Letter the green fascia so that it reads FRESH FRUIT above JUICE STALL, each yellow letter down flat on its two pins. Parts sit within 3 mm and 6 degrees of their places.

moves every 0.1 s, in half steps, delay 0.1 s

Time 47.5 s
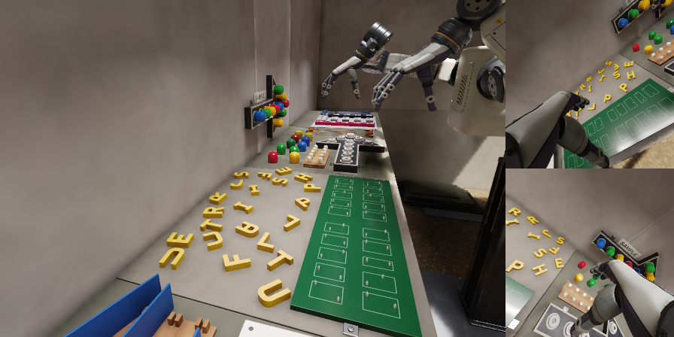C520 R582531520500600500406500534096t515488623i521606624m504606625r487607622l472604602e637502586 L590527420500600500594500466096t515512623i521394624m504394625r487393622l472396602e648536363

hold
R500496500 L500496500
R500488500e500488500 L500488500e500488500
R500474500e500474500 L500474500e500474500
R500460500e500460500 L500460500e500460500
R500450500e500452500 L500448500e497450499
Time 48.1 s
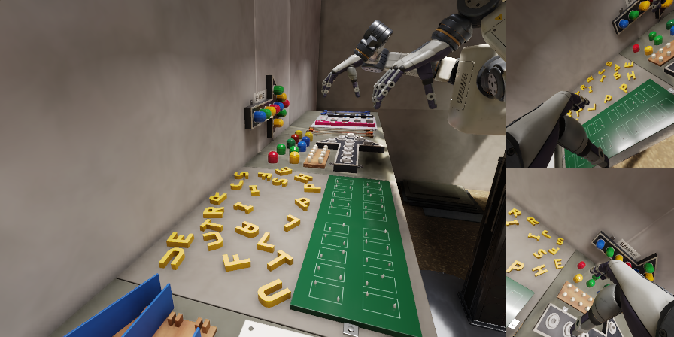C520 R582528519500600500406500534096t515488623i521606624m504606625r487607622l472604602e637498586 L590524420500600500594500466096t515512623i521394624m504394625r487393622l472396602e648531363

R500442500e501446497 L500442500e496444500
R500446500e500448500 L500446500e497448499
R500452500e500452500 L500452500e500452500
R500454500e500454500 L500454500e502454499
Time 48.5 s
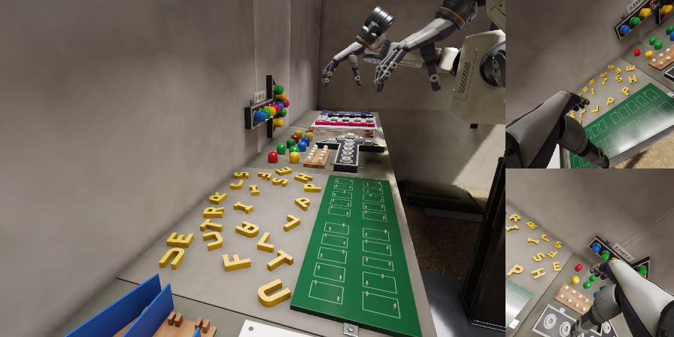C520 R582517519500600500406500534096t515488623i521606624m504606625r487607622l472604602e637488586 L590513420500600500594500466096t515512623i521394624m504394625r487393622l472396602e647521363

R500454500e500454500 L500454500e500454500
R500456500e500456500 L500456500e500456500
R500456500e500456500 L500456500e500456500
R500458500e500458500 L500458500e500458500
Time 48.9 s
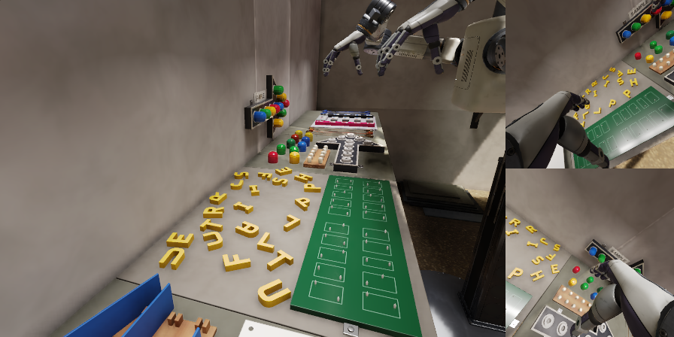C520 R582508519500600500406500534096t515488623i521606624m504606625r487607622l472604602e637479586 L590504420500600500594500466096t515512623i521394624m504394625r487393622l472396602e647512363

R500456500e500456500 L500456500e500456500
R500456500e500456500 L500456500e500456500
R500458500e500456500 L500458500e500458500
R500458500e500458500 L500458500e500458500
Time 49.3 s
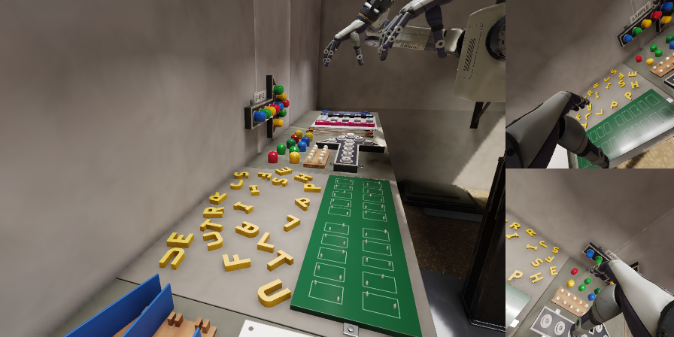C520 R582499519500600500406500534096t515488623i521606624m504606625r487607622l472604602e637471586 L590495420500600500594500466096t515512623i521394624m504394625r487393622l472396602e647504363

R500460500e500460500 L500460500e500460500
R500460500e500460500 L500460500e500460500
R500464500e500462500 L500464500e503462501
R500470500e499464503 L500470500e505468501
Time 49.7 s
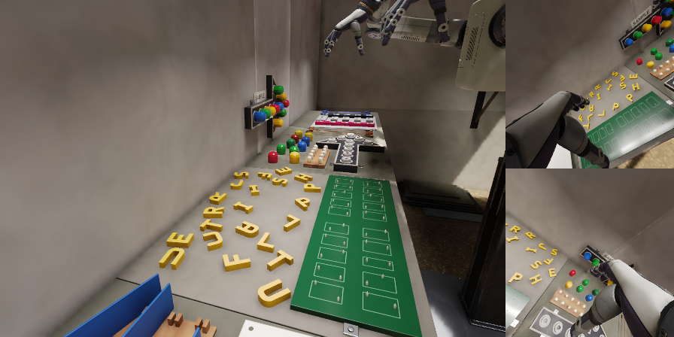C520 R582492519500600500406500534096t515488623i521606624m504606625r487607622l472604602e637463586 L590488420500600500594500466096t515512623i521394624m504394625r487393622l472396602e647496363

R500482500 L500482500e505480501
hold
hold
hold
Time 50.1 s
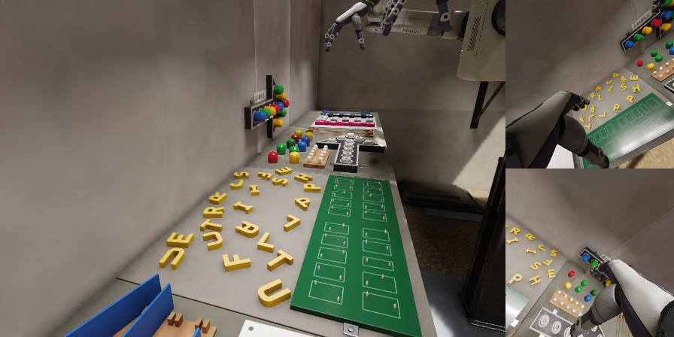C520 R582490519500600500406500534096t515488623i521606624m504606625r487607622l472604602e637460586 L590486420500600500594500466096t515512623i521394624m504394625r487393622l472396602e648494363

hold
hold
B500501499
B500504494
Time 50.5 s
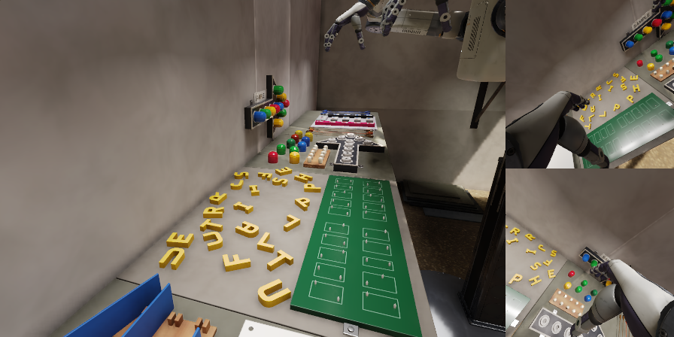C520 R582489520500600500406500535096t515488623i521606624m504606625r487607622l472604602e637460586 L590485420500600500594500465096t515512623i521394624m504394625r487393622l472396602e648494363

R500500500 B500511485
B500520475
B499529464
B498536455
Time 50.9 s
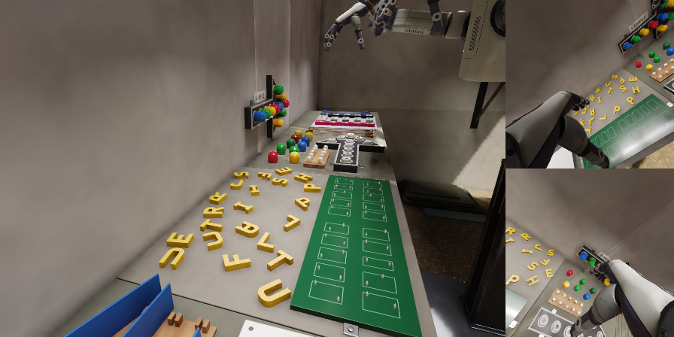C520 R582489522500600500409500541096t515488623i521606624m504606625r487607622l472604602e641460584 L584485422500600500591500459096t515512623i521394624m504394625r487393622l472396602e637494361

B498543446
B496550438
B492556431
B488562425
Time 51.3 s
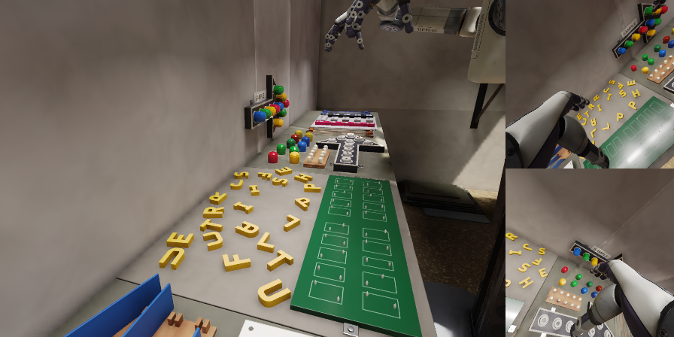C520 R584490524500600500418500558096t515488623i521606624m504606625r487607622l472604602e652460575 L565485426500600500581500442096t515512623i521394624m504394625r487393622l472396602e610494356

B484566420
B479567418
B475567416
B471566416
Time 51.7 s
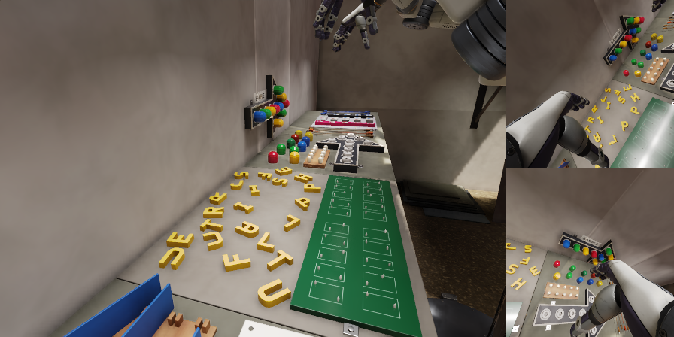C520 R591489521500600500432500574096t515488623i521606624m504606625r487607622l472604602e670460556 L552486429500600500568500426096t515512623i521394624m504394625r487393622l472396602e577494352

B467564417
B465560419
B463554422
B463547427
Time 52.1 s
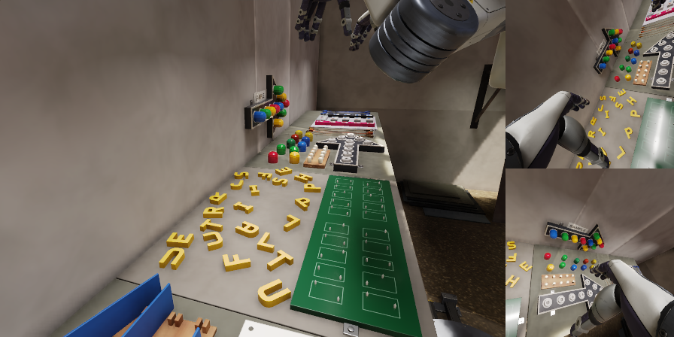C520 R603489514500600500451500587096t515488623i521606624m504606625r487607622l472604602e688460530 L544486434500600500549500413096t515512623i521394624m504394625r487393622l472396602e551494353

B464542432
B466536440
B469529448
B475522457
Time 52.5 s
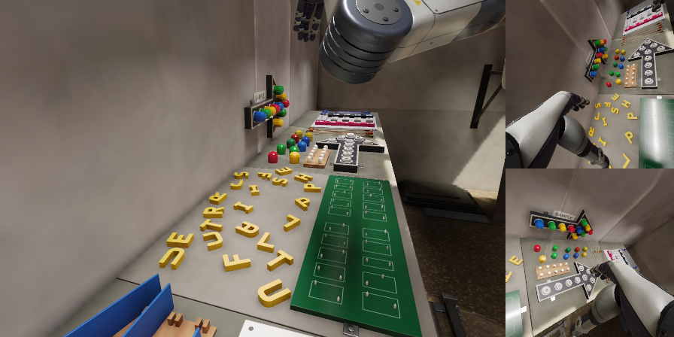C520 R617489505500600500469500595096t515488623i521606624m504606625r487607622l472604602e702460506 L544485438500600500531500405096t515512623i521394624m504394625r487393622l472396602e536494357

B480516466
B485511476
B491506486
hold
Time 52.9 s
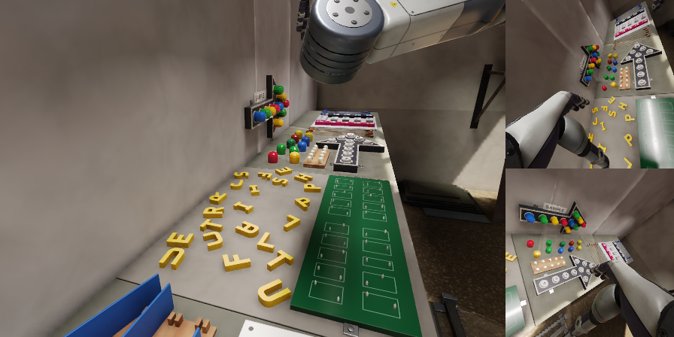C520 R623489502500600500475500597096t515488623i521606624m504606625r487607622l472604602e708460496 L545485439500600500525500403096t515512623i521394624m504394625r487393622l472396602e531494360

hold
hold
hold
hold
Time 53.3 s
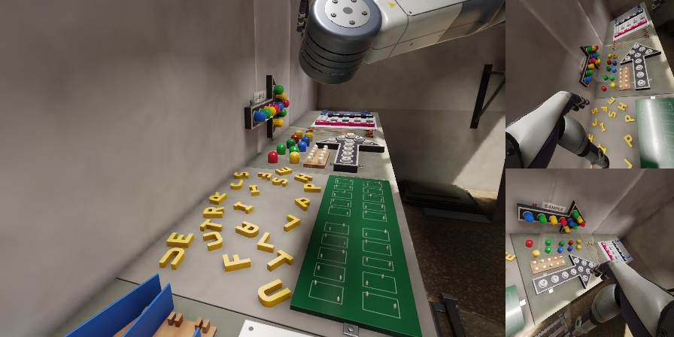C520 R622490503500600500475500597096t515488623i521606624m504606625r487607622l472604602e708460496 L545486440500600500525500403096t515512623i521394624m504394625r487393622l472396602e531494360

hold
hold
Li501500500r500507501l500501500
Li502500500m501500500r500533498l502518507
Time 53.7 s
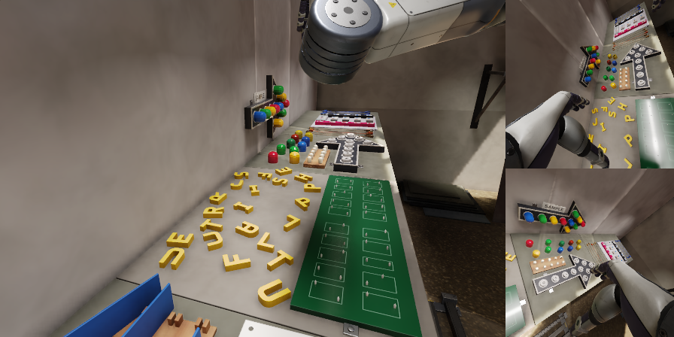C520 R622489503500600500475500597096t515488623i521606624m504606625r487607622l472604602e708460496 L545485440500600500525500403096t515512623i521394624m504394625r487394622l472396602e531494360

Lm502500500r502562474l505549500
Li502500500r502556453l507563475
Lr503532451l505545455
Ll503517458
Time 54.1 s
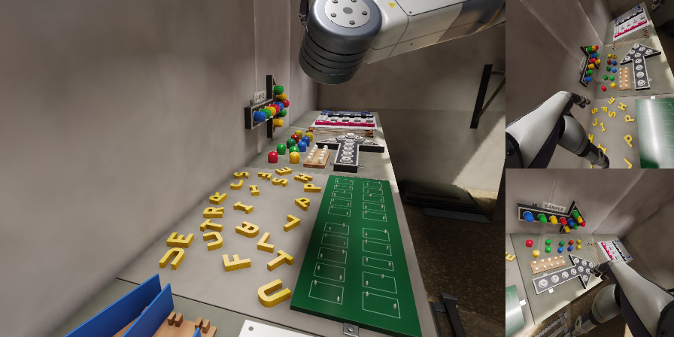C520 R622489503500600500475500597096t515488623i521606624m504606625r487607622l472604602e708460496 L545485440500600500525500403096t515512623i524395624m506394625r490460574l478462573e531494360

Lr500501490l500501479
Ll501500496
L499504498t500490501i500514501m500511500r500499496l501500497
L492512493500496500500t500488501i500515501m500512500
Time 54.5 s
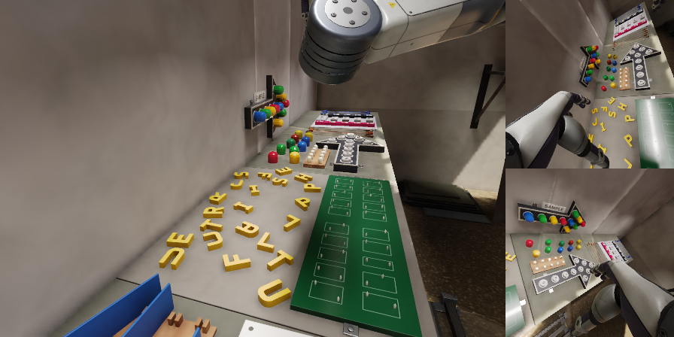C520 R622489503500600500475500597096t515488623i521606624m504606625r487607622l472604602e708460496 L545486440500600500525500403096t515510624i524398625m506396625r490460569l479462562e531494360

R502500499 L480524486500492500500t500487501i500513500m500512500l500499498
L464538477500488500500t500488500i500511500m500512500
L452556468500484500500t500487500i500511500m500512500
L438572460500480500500t500488500i500505500m500512500e548570454
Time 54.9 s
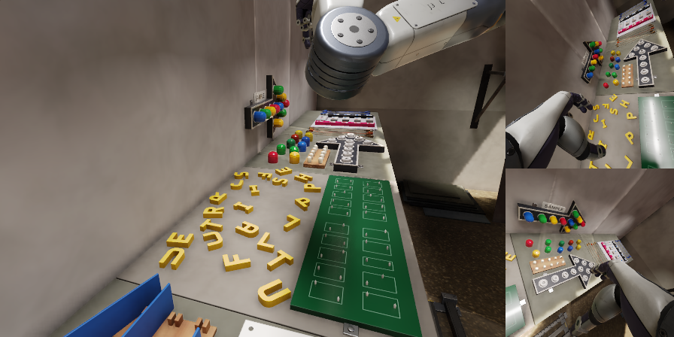C520 R623489503500600500475500597096t515488623i521606624m504606625r487607622l472604602e709460496 L539492436500600500532500405064t515493624i524416626m506413625r490460566l479461560e535503357

L429582453500476500500t500495500i500504500m500505500e557566442
L423586450500474500500t500497500i500502500m500504500e563564441
L425586449500472500500t500493499i500506499m500503499r500500499l500500499
L426586450499474503500t500498500i500501500m500502500r501500500l501500500
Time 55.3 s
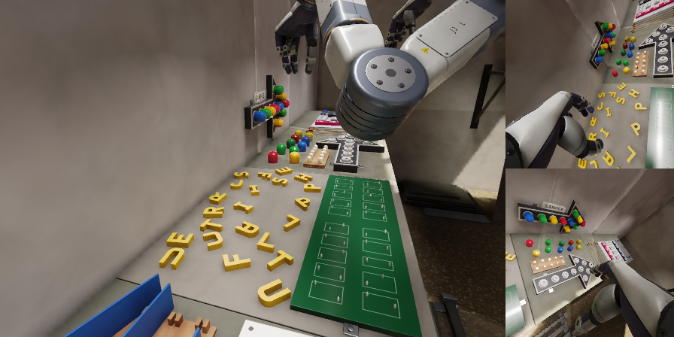C520 R623489503500600500475500597096t515488623i521606624m504606625r487607622l472604602e709460496 L525508427501600500547500412051t515486624i524421625m506420625r490460566l479461560e546516347

L424586451499474503500
L424586451498474501500
L424586451500474500500
L424586451500474500500t500501500r499500500
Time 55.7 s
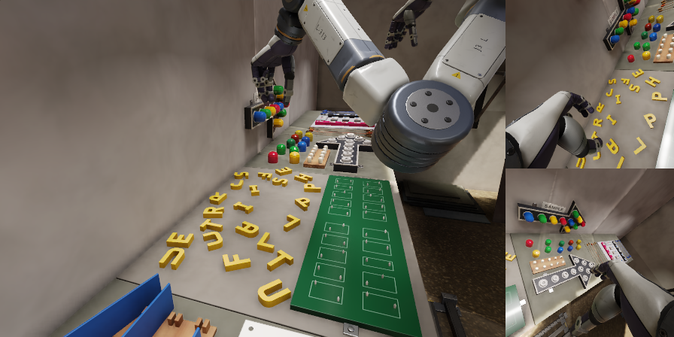C520 R623489503500600500475500597096t515488623i521606624m504606625r487607622l472604602e709460496 L509527417501600500563500422050t515485624i524420625m506421625r491460566l479461560e557525341

L424586451501474502500
L426586450499474503500
L426586450499474503500
L424586451498474501500
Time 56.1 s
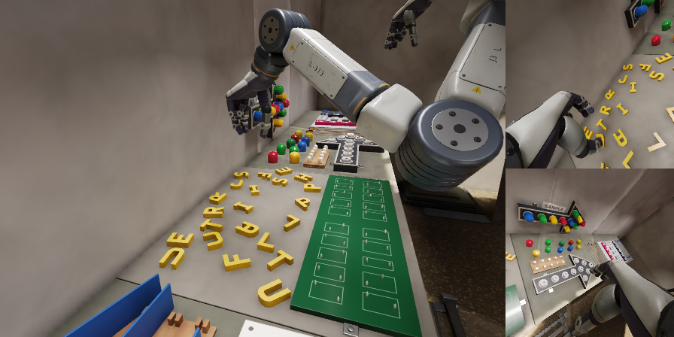C520 R623489503500600500475500597096t515488623i521606624m504606625r487607622l472604602e709460496 L494543407500600500575500434050t515486624i524420626m506421625r490460566l479461560e564530339

L425584453500474500500
L425586453501474502500
L424586451501474502500e504510511
L424586451501474502500
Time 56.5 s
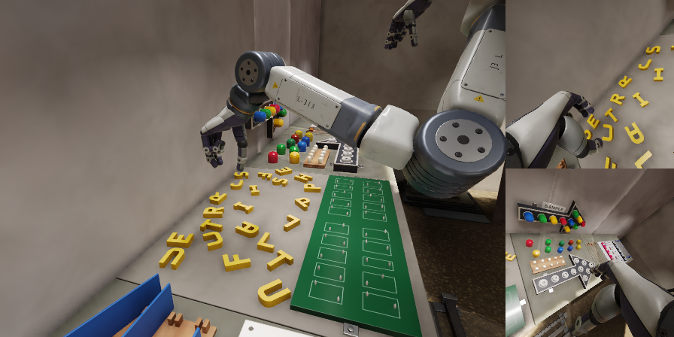C520 R623489503500600500475500597096t515488623i521606624m504606625r487607622l472604602e709460496 L480560398501600500585499448050t515486624i524420626m506421625r490460566l479461560e566533341

L422584452501474502500
L423584454501474502500
L425586453498474501500
L426588455498474501500
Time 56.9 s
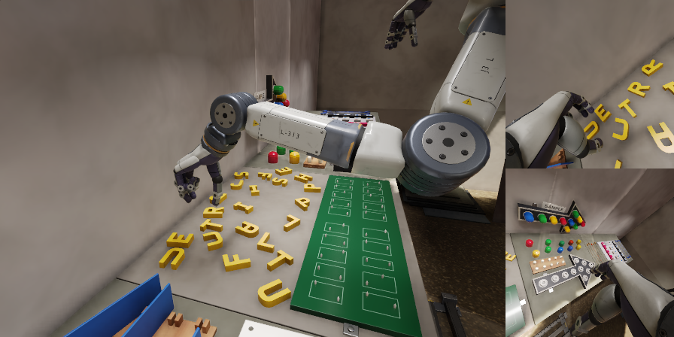C520 R623489503500600500475500597096t515488623i521606624m504606625r487607622l472604602e709460496 L467575390501600500592499461050t515486624i524420626m506421625r490460566l479461560e563534346

L431582459499476503500
L438576464501478502500
L453560474501484502500
L468544484501488502500
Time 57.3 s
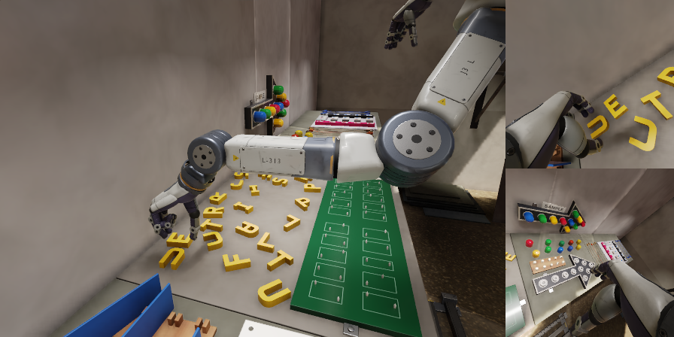C520 R623489503500600500475500597096t515488623i521606624m504606625r487607622l472604602e709460496 L455591382501600500597499475050t515486624i524420626m506421625r490460566l479461560e557534354

L482526492
L492512498
hold
hold
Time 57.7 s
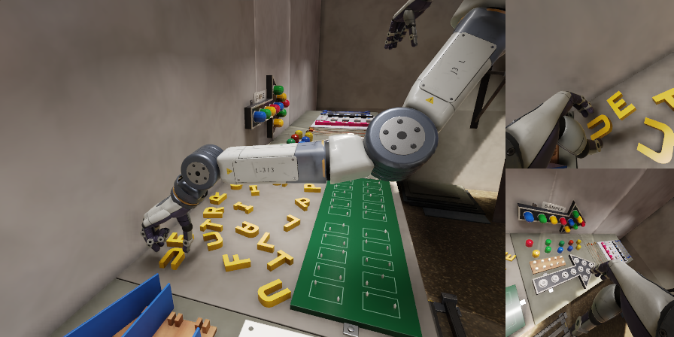C520 R623489503500600500475500597096t515488623i521606624m504606625r487607622l472604602e709460496 L453593382500600500597500477050t515486624i524420626m506421625r490460566l479461560e556533357

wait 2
L498514501
L498526501500498500500
L498534501
L498532501t500494500i500506500m500506500
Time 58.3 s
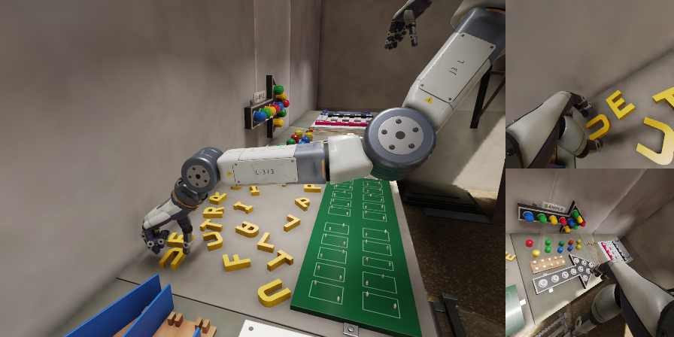C520 R623489503500600500475500597096t515488623i521606624m504606625r487607622l472604602e709460496 L453596382500600500597500478050t515486624i524420626m506421625r490460566l479461560e555534358

L498524501t500488500i500512500m500512500
L498514501t500488500
Lt500494499i500503499m500503499r500500499l500500499
L502504499t501485496i499504498m500504497r500500497l500500498
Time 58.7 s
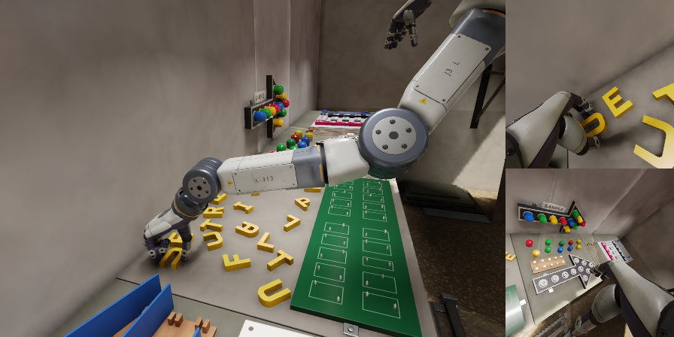C520 R623489503500600500475500597096t515488623i521606624m504606625r487607622l472604602e709460496 L453600382500600500597500478036t515480625i524429626m506429626r490460566l479461560e555534360

Lt502476493i498509497m500509496l500500497
Lt502476493i498511497m500511496r500500497
Lt502477493i499513497m500513496r500500497l501499497
L500496500r500500497
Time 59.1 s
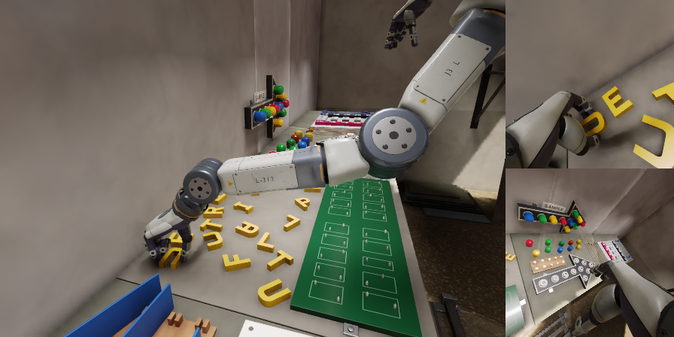C520 R623489503500600500475500597096t515488623i521606624m504606625r487607622l472604602e709460496 L453601382500600500597500478034t515477624i523428625m506428625r490460563l479461557e555534360

L500484500r500500497l501499498
L504466502500502500500r500499497l500500498
L512446509500506500500
L534442524500514500500r500499497l500500498
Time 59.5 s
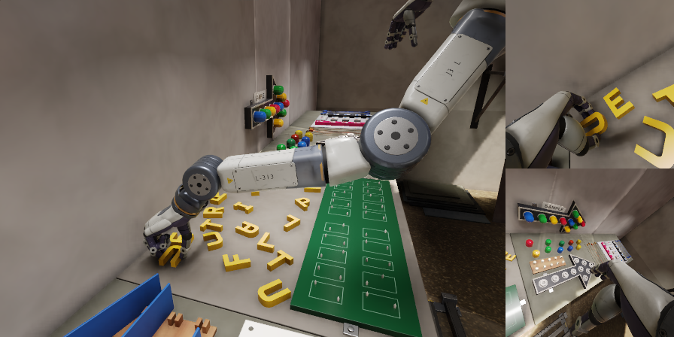C520 R622490503500600500475500597096t515488623i521606624m504606625r487607622l472604602e709460496 L454595382500600500597500476034t515477624i524428625m506428625r490459559l479460554e556534357

L563452542500526500500
L587472556500538500500
L598488564499542498500r500499499l500499499
L600498567501544497500
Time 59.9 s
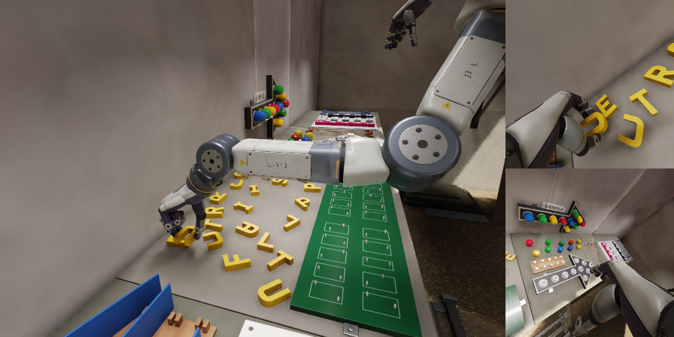C520 R623489503500600500475500597096t515488623i521606624m504606625r487607622l472604602e709460496 L466588390499600500592500460034t515477624i524428625m506428625r490459557l479460552e565537349

L600502567501544497500
L600502567502544499500t502476494r499499499l500499499
L599502565502544499500
L600502567502544499500
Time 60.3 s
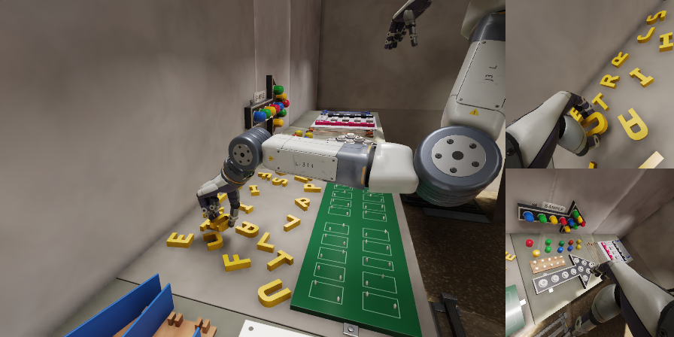C520 R623489503500600500475500597096t515488623i521606624m504606625r487607622l472604602e709460496 L488588404500600500574500433034t515477624i524428625m506428625r490458556l478458551e574539343

L600502567501544497500
L600502567501544497500
L600502567501544497500
L599502565501544497500
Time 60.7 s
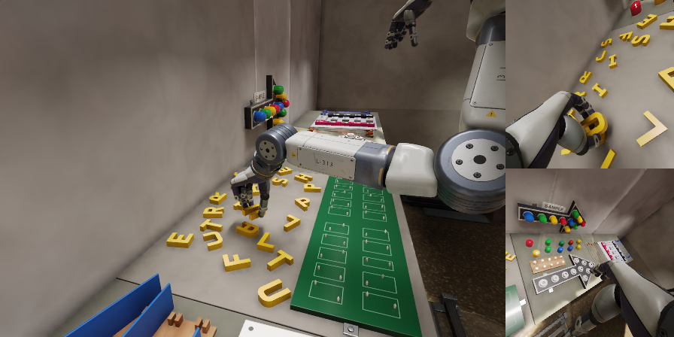C520 R623489503500600500475500597096t515488623i521606624m504606625r487607622l472604602e709460496 L507589416500600499552499415034t515477624i524428625m506428625r490458556l478458551e578539340

L599502565501542497500
L599502565501542497500
L599502565502542499500
L599500565500544500500
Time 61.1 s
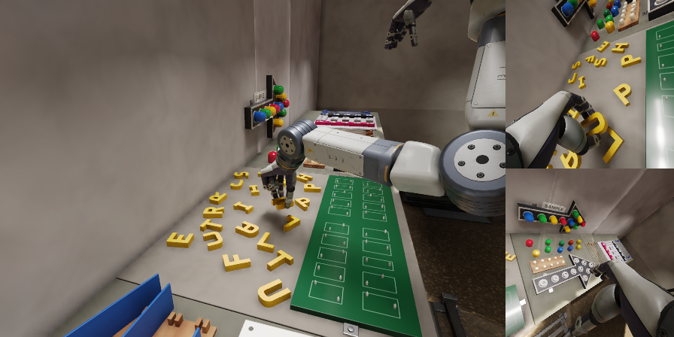C520 R623489503500600500475500597096t515488623i521606624m504606625r487607622l472604602e709460496 L524589427501600499530499405034t515477624i524429625m506428625r490458556l478458551e578539339

L600500567500544500500e489508518
L598500566499544498500e486510524
L598502566501542497500
L599502565501542497500
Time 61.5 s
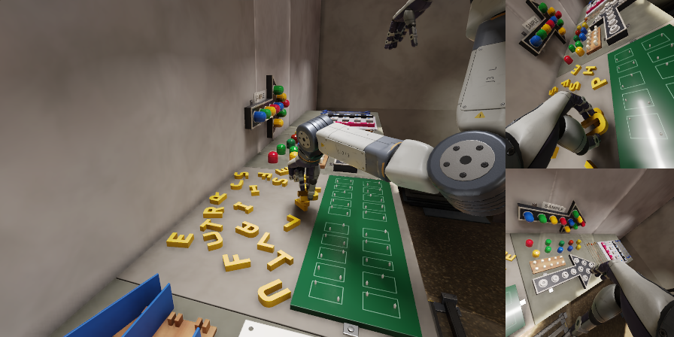C520 R623489503500600500475500597096t515488623i521606624m504606625r487607622l472604602e709460496 L543589439501600499501499400034t515477624i524429625m506428625r490458556l478458551e576540343

L600504567501542497500
L593506562499540498500
L581512553499536498500
L561518539502526499500
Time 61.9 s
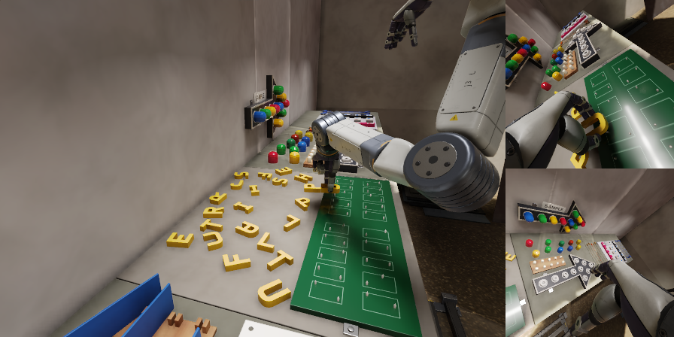C520 R623489503500600500475500597096t515488623i521606624m504606625r487607622l472604602e709460496 L563590452501600498472498404034t515477624i524429625m506428625r490458556l478458551e572543352

L540522526502518499500
L521518513
L508508507500504500500
L501502502
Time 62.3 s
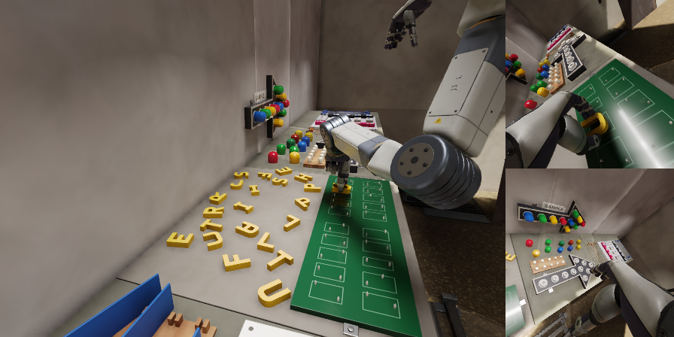C520 R623489503500600500475500597096t515488623i521606624m504606625r487607622l472604602e709460496 L569594456501600498464499407034t515477624i524429625m506428625r490458556l478458551e572544355

hold
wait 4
L498500501
hold
hold
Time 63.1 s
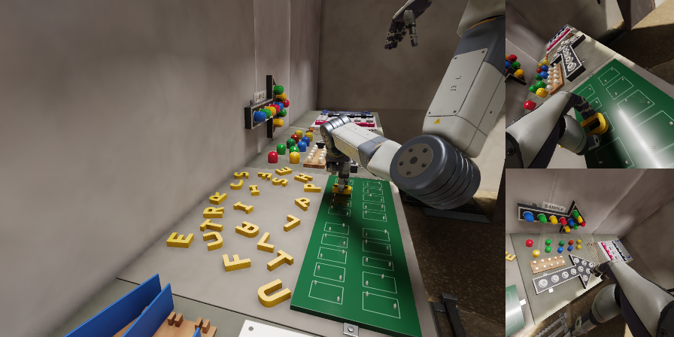C520 R623489503500600500475500597096t515488623i521606624m504606625r487607622l472604602e709460496 L569594456501600498464499407034t515477624i524429625m506428625r490458556l478458551e572544355

Lt503475493m499512497r500499500
hold
L500502500
L503504501501498497500
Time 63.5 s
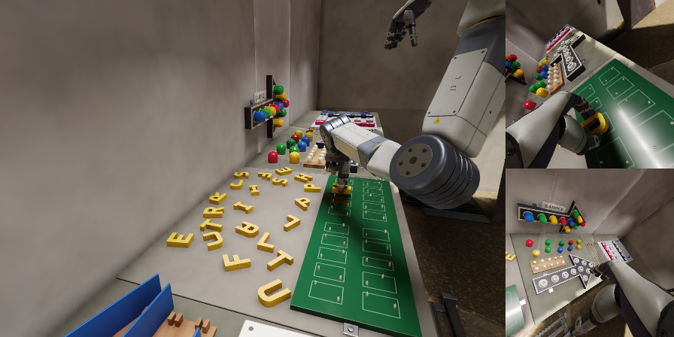C520 R623489503500600500475500597096t515488623i521606624m504606625r487607622l472604602e709460496 L569594456501600498464499407034t516477624i524428625m506429625r490457556l478458551e572544355

L504508502
L503510501e509508504
L501510502e507506505
L500510500e506504503
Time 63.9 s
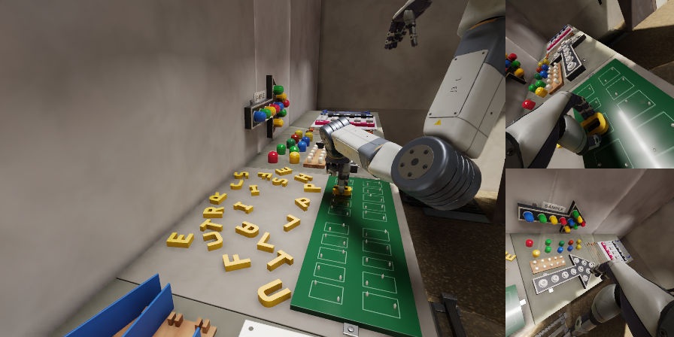C520 R623489503500600500475500597096t515488623i521606624m504606625r487607622l472604602e709460496 L569595456502600498465499407034t516478624i524429625m506429625r490457556l478458551e573545356

L500512500
L500516500
L501520502
L501518502
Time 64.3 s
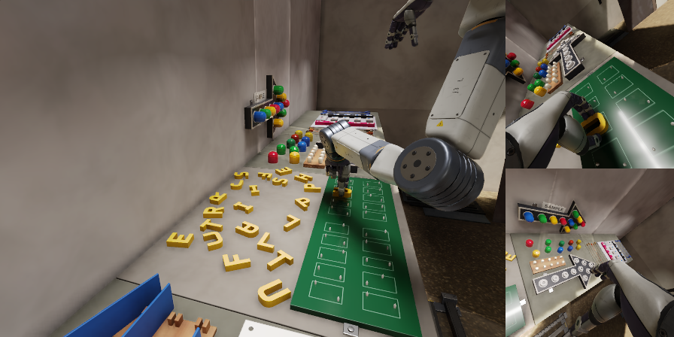C520 R623489503500600500475500597096t515488623i521606624m504606625r487607622l472604602e709460496 L569597456503600499465500406034t516478624i524429625m506430625r490457556l478458551e574545356

L500518500t501474492i499510498m500510497
hold
L498518501497500499500
hold
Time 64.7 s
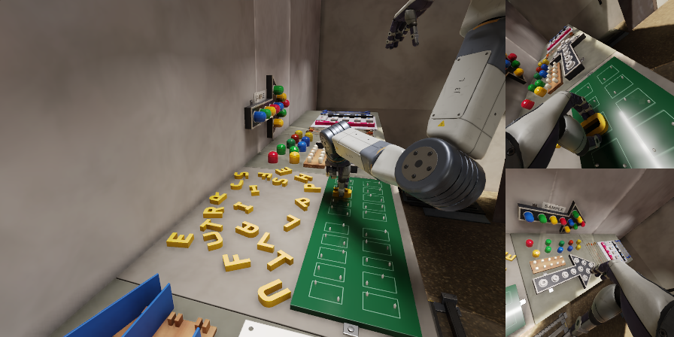C520 R623489502500600500475500597096t515488623i521606624m504606625r487607622l472604602e709460496 L569597456502600499465500406034t516479624i524430624m506430624r490457556l478458551e574546356

L500516500
Lt501480496i499508499m500507498
L500512500t500493499i500503500m500503500
L500508500t500501500i500499500m500499500
L500506500t500503500i500497500m500497500
L499504498t500504500i500495500m500495500
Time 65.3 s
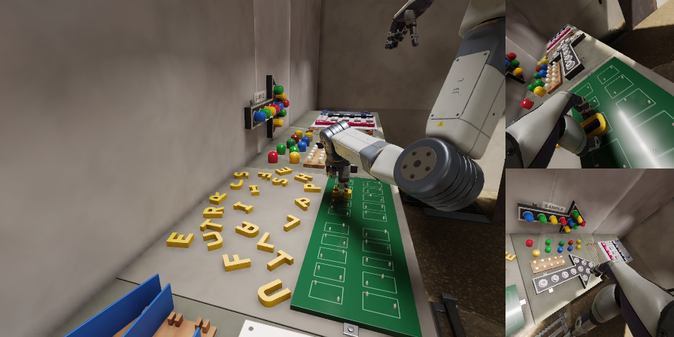C520 R623490503500600500475500597096t515488623i521606624m504606625r487607622l472604602e709460496 L569598456503600498465499406038t516481624i524428625m506429624r490457556l478458551e574546356

L499498498
L500494500i500498500m500497500
L500488500i500498500m500498500r500500503l500500503
L500482500m500498501r500502506l501502505
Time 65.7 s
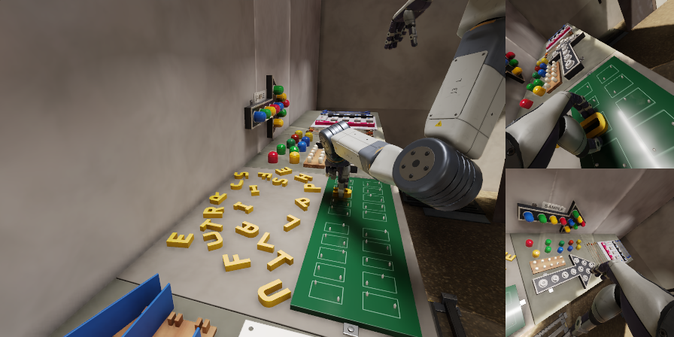C520 R623489503500600500475500597096t515488623i521606624m504606625r487607622l472604602e709460496 L569597456503600498465499406044t516484624i524425625m506425624r490457556l478458551e573545356

L500472500501500502500m500498501r501504505l501502506
L501468497502500503500t499493500i500505501m500505501r500502507l501502506
L502480496t499487500i500511501m500512500r500501505
L502498496504500502500i500511500m500512500
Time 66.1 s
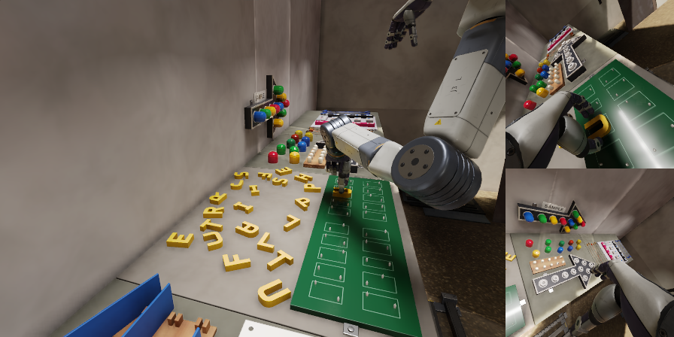C520 R623489503500600500475500597096t515488623i521606624m504606625r487607622l472604602e709460496 L569592456501600499465499407035t515479624i524428626m506428626r490460565l479461559e572544355

R500500500 L502508499t500490500i500506500m500506500
L500508500t500497500i500506500m500505500
L500506500t500497500
Lt500498499i499502499m500503499
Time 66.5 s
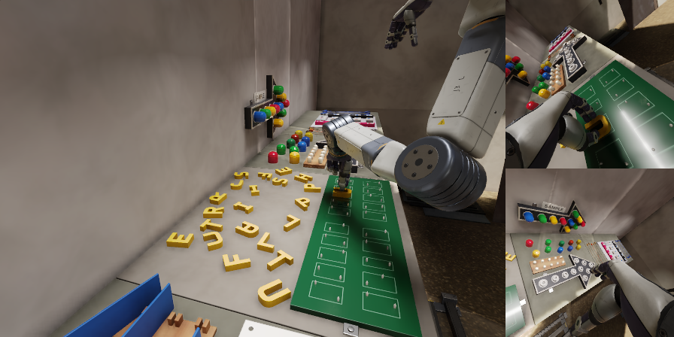C520 R623489503500600500475500597096t515488623i521606624m504606625r487607622l472604602e709460496 L569593456500600500465500406019t515470624i524436626m506436626r490460566l479461559e573544354

L500504500t501489497i499505498m500506498r500500498l500500498
L500504500t500497499i499502499m500502499r500499500l500501500
L500504500t501492498i499505499m500504499r500500498l500500499
L500506500t501488496i499507498m499506498r500500497l501500497
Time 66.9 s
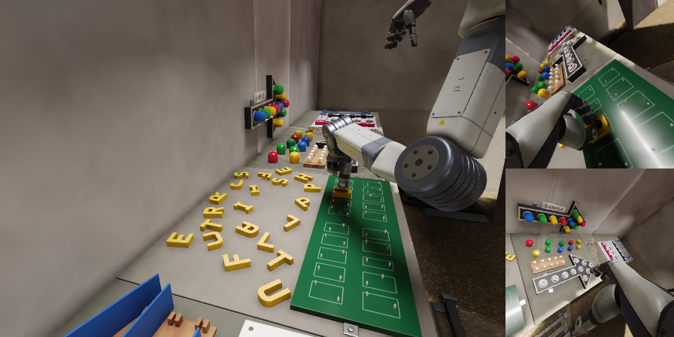C520 R623489503500600500475500597096t515488623i521606624m504606625r487607622l472604602e709460496 L570594456500600500465500407008t515464623i523440624m506441624r490460565l478461559e573545354

L500508500r500500497l501499497
L500512500t499508503i501495502m500495502r500500502l500500502
L500512500r500500502l500501502
L500512500i501493502r500500502l500501502
